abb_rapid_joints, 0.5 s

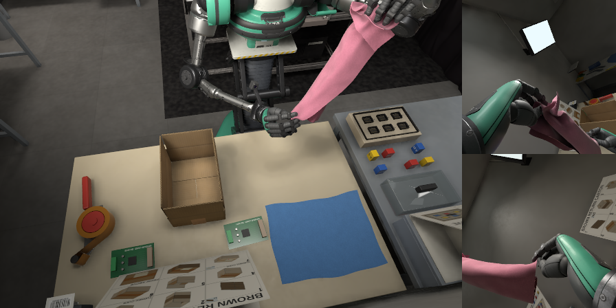R joints 21 23 -41 103 71 41 41, 537 -48 1139, 48 67 56, 66 -70 27, 0, tips 15 56 118, 23 53 125, 4 52 124, -12 49 122, -28 51 110. L joints 88 43 -35 93 107 -62 -13, 501 80 1400, 30 -62 -72, -31 65 -69, 0, tips 17 -48 121, 29 -56 125, 4 -55 125, -13 -51 122, -28 -53 109. Torso joints 297. Base. Camera 964 -307 1711, -50 9 -86, 17 99 0
T_ROB_R: MoveAbsJ [21.0,22.7,-40.8,102.7,71.3,41.5,41.4], vmax, fine, tool0;
T_ROB_R: g_MoveTo 0.0;
T_ROB_R: Set_thumb [14.8,56.1,118.0];
T_ROB_R: Set_index [23.4,53.4,125.0];
T_ROB_R: Set_middle [3.7,52.0,124.1];
T_ROB_R: Set_ring [-12.2,49.0,121.8];
T_ROB_R: Set_little [-27.8,50.9,109.6];
T_ROB_L: MoveAbsJ [87.5,42.5,-34.7,93.1,106.6,-62.4,-12.8], vmax, fine, tool0;
T_ROB_L: g_MoveTo 0.0;
T_ROB_L: Set_thumb [16.8,-48.1,120.9];
T_ROB_L: Set_index [28.9,-55.6,124.8];
T_ROB_L: Set_middle [4.3,-55.4,125.3];
T_ROB_L: Set_ring [-12.6,-51.4,121.6];
T_ROB_L: Set_little [-27.6,-52.7,109.2];
Set_torso [297.2];
Set_base [0.0,0.0,0.0];

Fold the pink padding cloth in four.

T_ROB_R: MoveAbsJ [21.9,41.2,-36.5,110.6,75.9,25.0,47.3], vmax, fine, tool0;
T_ROB_R: Set_thumb [19.3,75.4,104.9];
T_ROB_R: Set_index [19.4,33.4,115.0];
T_ROB_R: Set_middle [4.9,43.5,119.5];
T_ROB_R: Set_ring [-12.2,48.9,121.8];
T_ROB_R: Set_little [-27.6,51.6,109.6];
T_ROB_L: MoveAbsJ [79.8,46.3,-31.8,97.8,108.3,-59.5,-16.2], vmax, fine, tool0;
T_ROB_L: Set_thumb [20.3,-76.4,103.3];
T_ROB_L: Set_index [20.2,-38.5,116.4];
T_ROB_L: Set_middle [4.8,-45.2,120.3];
T_ROB_L: Set_ring [-12.6,-52.0,121.6];
Set_base [-0.1,0.2,0.0];
